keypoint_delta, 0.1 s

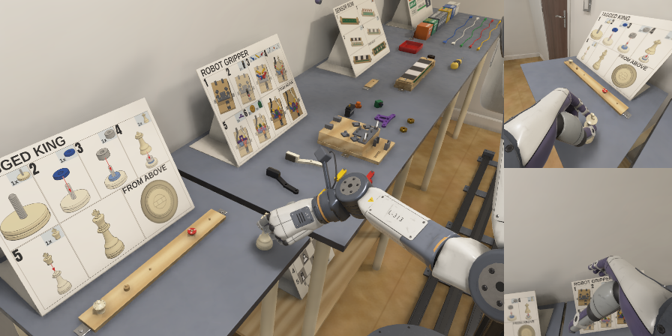R 131 228 1084, -68 66 -32, -53 -15 83, 96, tips 15 -12 123, 21 106 124, 4 106 125, -13 107 122, -28 104 102. L 56 644 725, -39 72 58, 83 -1 56, 3, tips 15 -34 124, 16 -61 125, 7 -45 62, -10 -43 56, -22 -42 51. Camera 719, 2 57 82, 100 -3 0

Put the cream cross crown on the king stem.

R500500500 L500500500496500497504500503t501493498i501508498m500500500r500501500l500500500
